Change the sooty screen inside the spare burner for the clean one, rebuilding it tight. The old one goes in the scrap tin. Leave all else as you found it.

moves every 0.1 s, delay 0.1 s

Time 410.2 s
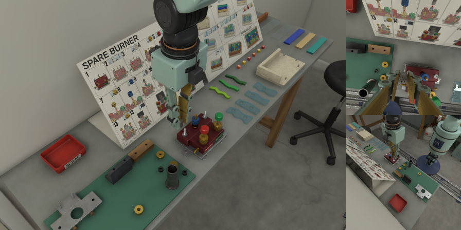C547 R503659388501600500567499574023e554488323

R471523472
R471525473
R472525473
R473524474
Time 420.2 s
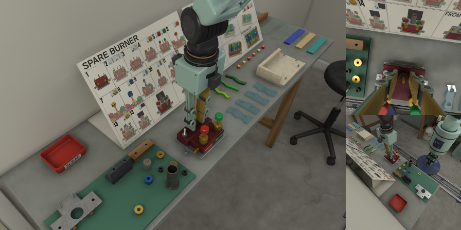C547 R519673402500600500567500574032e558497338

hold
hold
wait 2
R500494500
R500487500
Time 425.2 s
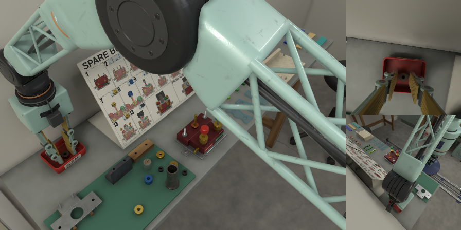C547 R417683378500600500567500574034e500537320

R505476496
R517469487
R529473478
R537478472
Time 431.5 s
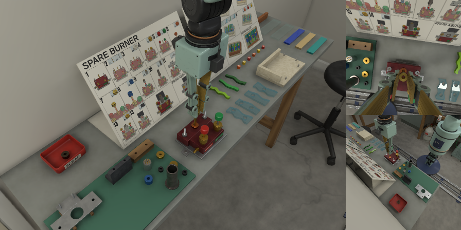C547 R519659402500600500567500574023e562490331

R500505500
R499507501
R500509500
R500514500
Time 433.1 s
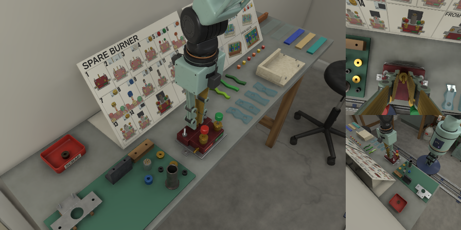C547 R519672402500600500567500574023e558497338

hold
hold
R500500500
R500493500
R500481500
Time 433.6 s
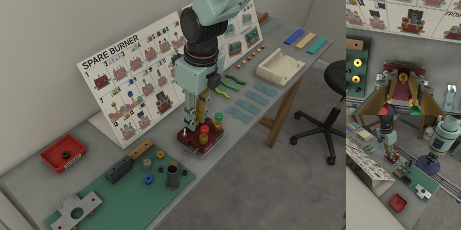C547 R519673402500600500567500574034e558498338

R498469497
R494462493
R488463484500500500500
R481472474
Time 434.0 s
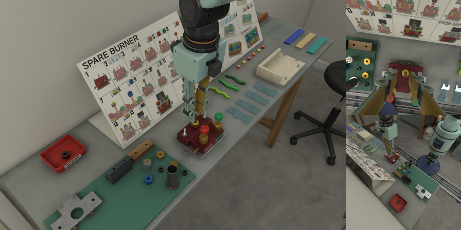C547 R517659400500600500567500574034e561491332

R475485467
R472497465
R472504464
R472510464
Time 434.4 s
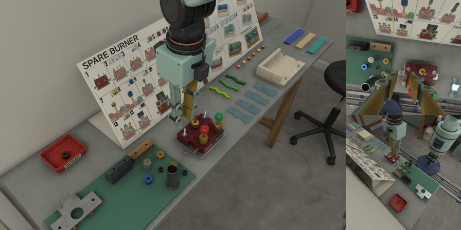C547 R506654386500600501567499574034e557485321

R473513465
R474517465
R474520466
R475522467
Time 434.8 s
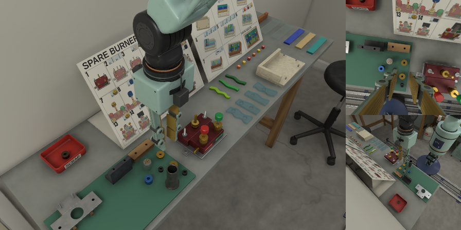C547 R495660370501600501567499574034e548485314

R477525470
R480526473
R484525480
R490522487
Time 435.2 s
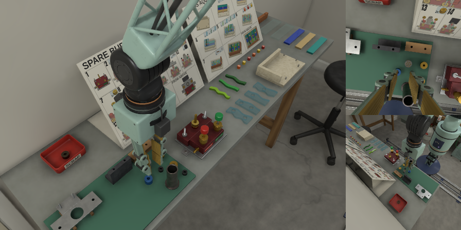C547 R485671358501600501567499574034e538490311

R495515494
R499507497
hold
hold
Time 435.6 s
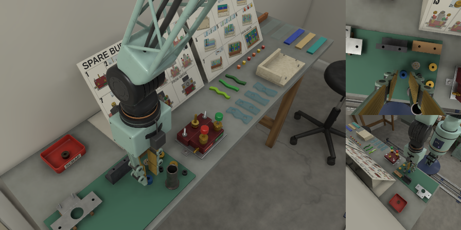C547 R483676355500600500567499574034e533494312

hold
R500509500
R499517501
R499517501
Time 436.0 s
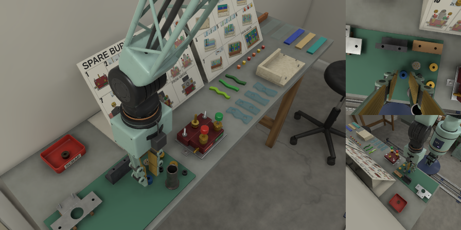C547 R483678355500600500567500574034e533494312

R500509500
hold
R500502500
R500500500
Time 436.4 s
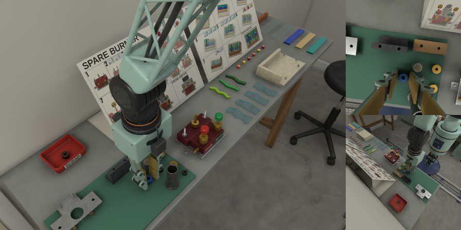C547 R483682355500600500567500574034e531497314

R500500500500500500466
hold
hold
hold
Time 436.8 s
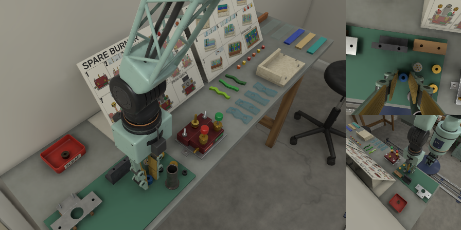C547 R483682355500600500567500574026e531498314

hold
hold
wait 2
R500490500
R501479502
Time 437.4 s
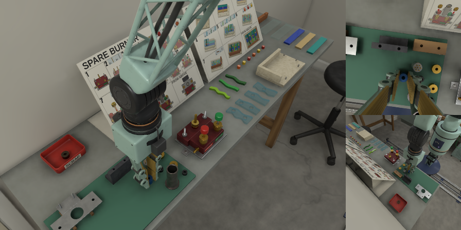C547 R483682355500600500567500574023e531498314

R507469508
R512466517
R519469525
R524474531
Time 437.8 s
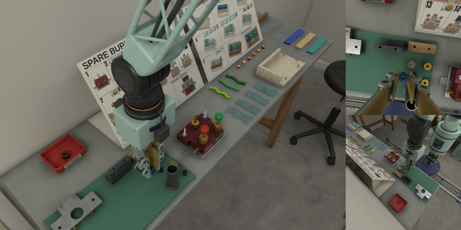C547 R486671359500600501567500574023e538490312

R527482535
R528486537
R529490538
R529493538
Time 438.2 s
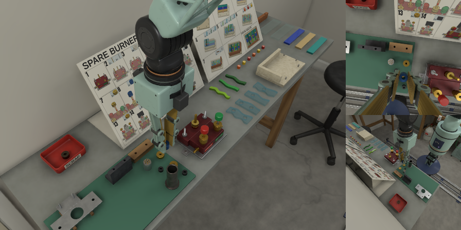C547 R497661373499600499567501574023e549487317

R529494538
R529496538
R528498536
R525500533
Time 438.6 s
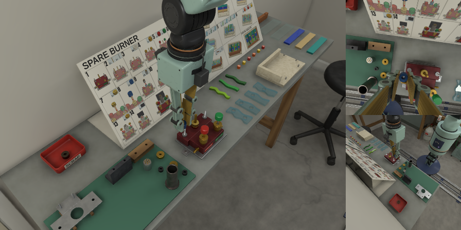C547 R509658390499600499567501574023e557488325

R519502526
R514503518
R507502509
R502500503
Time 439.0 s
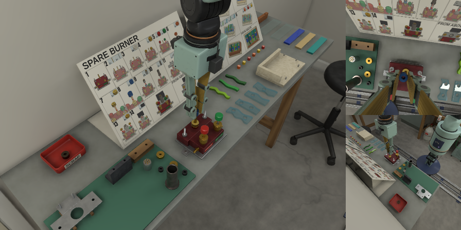C547 R518659402499600499567501574023e562490332

hold
hold
R499503499
R499506499
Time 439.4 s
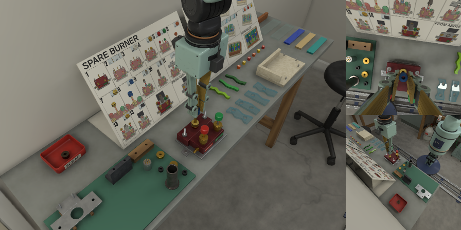C547 R519659402500600500567500574023e562490331

R500508500
R500508500
R500510500
R500513500
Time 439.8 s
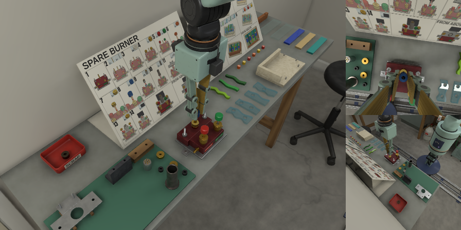C547 R519662402500600500567500574023e561492333

R500514500
R500514500
R500511500
R500508500
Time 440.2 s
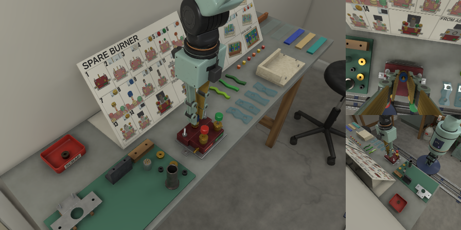C547 R518668402500600500567500574023e559495336

hold
hold
R500501500500500500511
hold
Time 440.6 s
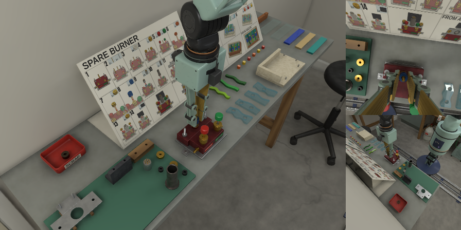C547 R518669402500600500567500574023e559496336

hold
hold
R500498500
R500488500
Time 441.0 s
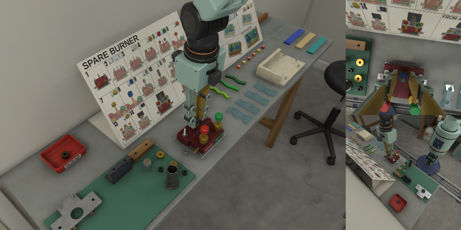C547 R518670402500600500567500574034e559496336

R499476499
R492467492
R483469484
R473483474
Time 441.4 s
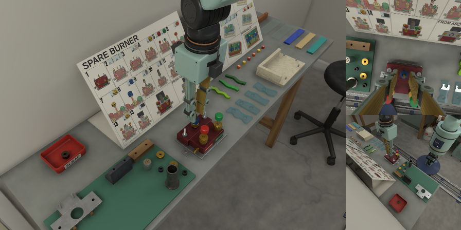C547 R517661401499600500567500574034e561491331

R465499467
R460510464
R460512463
R462514464
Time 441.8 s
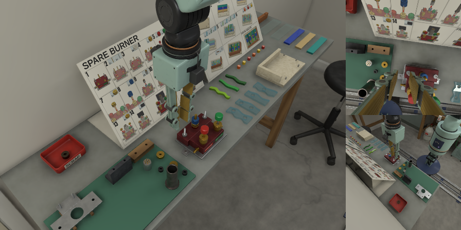C547 R503658388500600501567499574034e553488323

R463517465
R467518468
R472519473
R480517481
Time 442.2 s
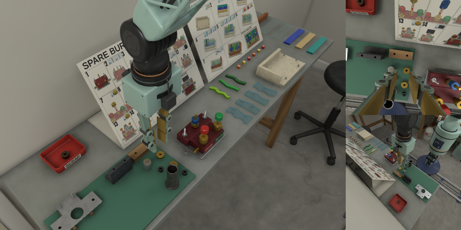C547 R488665373501600501567498574034e541491317

R488514489
R495509495
hold
hold
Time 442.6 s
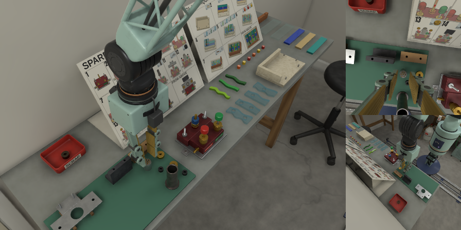C547 R482671367501600501567499574034e535495316

hold
R500509501
R500517501
R500522501
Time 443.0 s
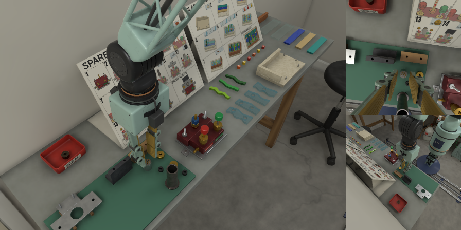C547 R482672367500600500567500574034e535495316

R500519500
R500514500
R500509500
hold
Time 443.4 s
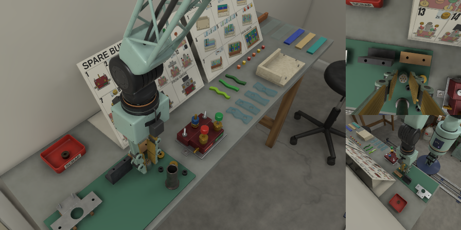C547 R482680367500600500567500574034e532500320

hold
hold
R500500500500500500466
hold
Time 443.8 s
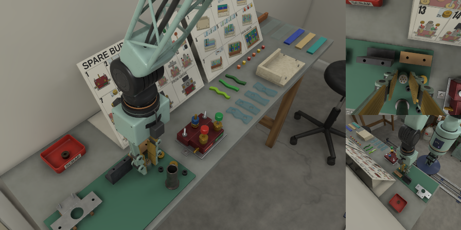C547 R482681367500600500567500574034e532501320

hold
hold
hold
hold
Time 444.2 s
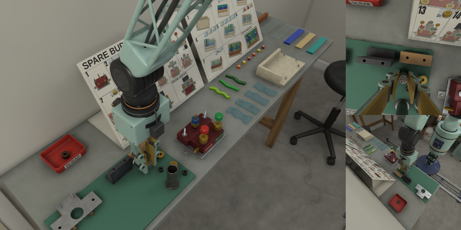C547 R482681367500600500567500574023e532501320

hold
hold
R502491502
R505481505
R514473512
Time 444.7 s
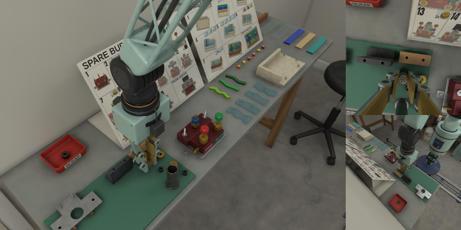C547 R482679368500600500567500574023e532500320

R521471520
R527472525
R530476528
R532481530
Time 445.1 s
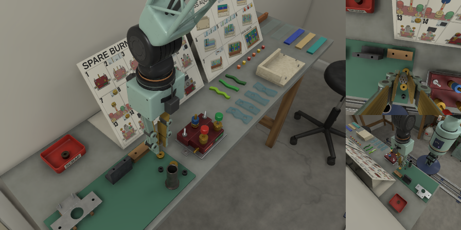C547 R492667377499600500567501574023e542493320

R532483532
R533485532
R533488532
R532490530
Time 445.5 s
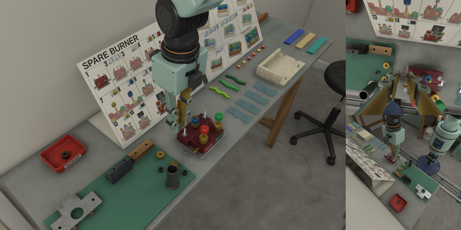C547 R506660390499600499567501574023e554489325

R529493528
R523498522
R516502515
R508502508
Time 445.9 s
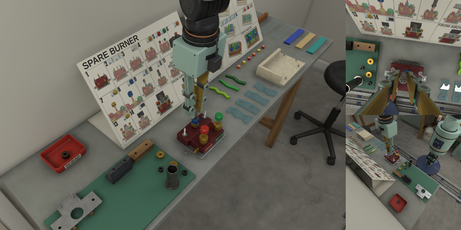C547 R517658401499600499567501574023e562489330

hold
hold
hold
R500502499
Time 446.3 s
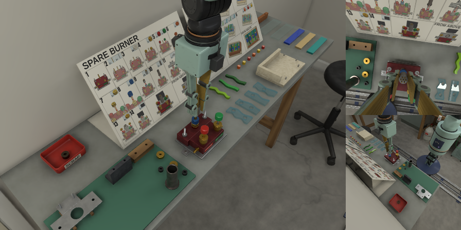C547 R518658402500600500567500574023e562490331

R500505499
R500507500
R500508500
R500508500
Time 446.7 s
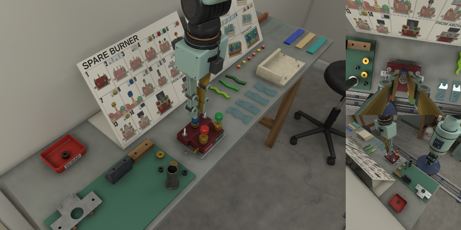C547 R519660402500600500567500574023e562491332

R500508500
R500507500
R500507500
R500504500
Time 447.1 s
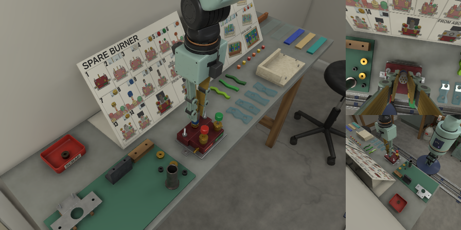C547 R518664402500600500567500574023e561493334

hold
hold
R500501500500500500511
hold
hold
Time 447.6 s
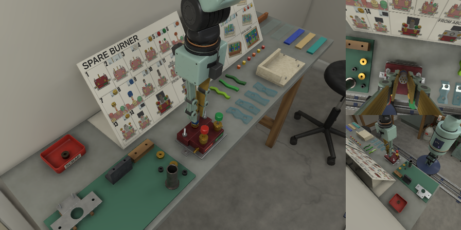C547 R518664402500600500567500574023e560493334

hold
R500498500
R500488500
R500475499
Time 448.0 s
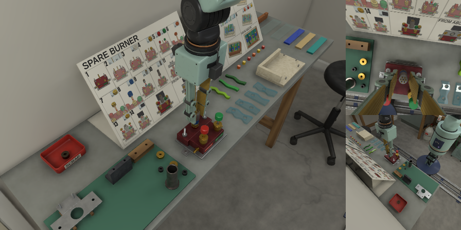C547 R518664402500600500567500574034e560493334

R498463494
R495460488500500500509
R490468476
R487480466
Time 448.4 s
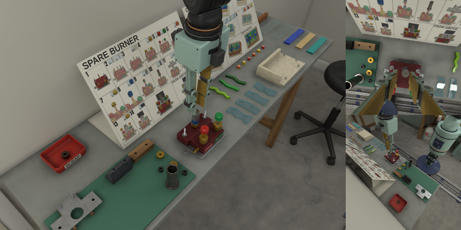C547 R518650400499600501567500574034e564485326

R485494459
R484502458
R483510458
R484514459
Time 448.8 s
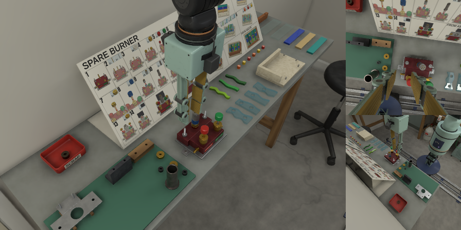C547 R511646383500600502567499574043e562479315

R485517459
R486518460
R486520463
R487520467
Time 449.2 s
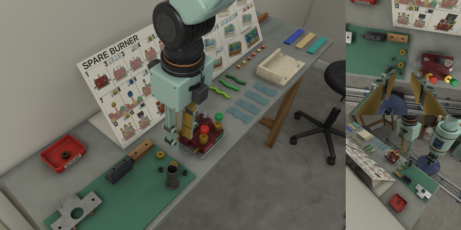C547 R505653366500600502567499574043e556478308

R490517474
R494512482
R497506492
hold
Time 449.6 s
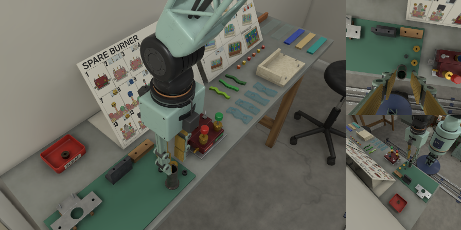C547 R501660354501600501567499574043e549480305

R500500500
hold
R500502500
R500509500
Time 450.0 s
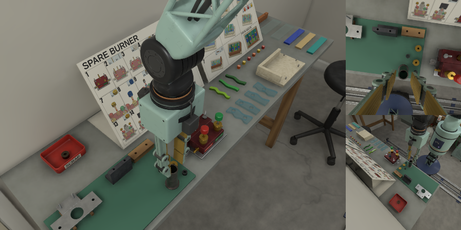C547 R500661354500600500567500574043e549480305

R500517500
R500522500
R500520500
R500515500
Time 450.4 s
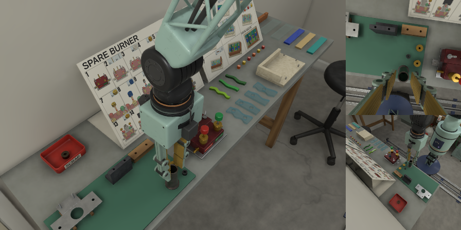C547 R500667354500600500567500574043e546483309

R500509500
hold
hold
R500500500
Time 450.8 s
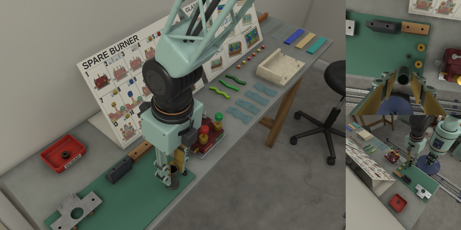C547 R500671354500600500567500574043e544486311

R500500500500500500460
R500500500500500500460
R500500500500500500460
R500500500500500500460
hold
